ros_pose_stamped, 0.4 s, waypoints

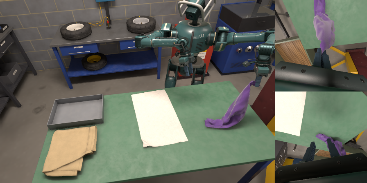R 431 18 1106, 26 34 -90, -88 47 -8, 37. L 494 402 1134, 20 13 -97, -98 8 -19, 3. Base. Camera 1408 -26 1823, -69 -24 -69, -28 96 -5
right_pose: {position: {x: 0.4308, y: 0.0181, z: 1.1061}, orientation: {x: -0.509, y: 0.831, z: 0.080, w: 0.207}}
right_gripper: {position: 0.0369}
left_pose: {position: {x: 0.4936, y: 0.4023, z: 1.1339}, orientation: {x: -0.678, y: 0.726, z: -0.021, w: 0.116}}
left_gripper: {position: 0.0027}
base: {forward: 0.0000, left: 0.0000, turn_left: 0.000}

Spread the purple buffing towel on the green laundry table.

right_pose: {position: {x: 0.4071, y: 0.0018, z: 1.0964}, orientation: {x: -0.510, y: 0.832, z: 0.080, w: 0.205}}
left_pose: {position: {x: 0.4510, y: 0.3692, z: 1.1694}, orientation: {x: -0.678, y: 0.726, z: -0.020, w: 0.115}}
left_gripper: {position: 0.0014}
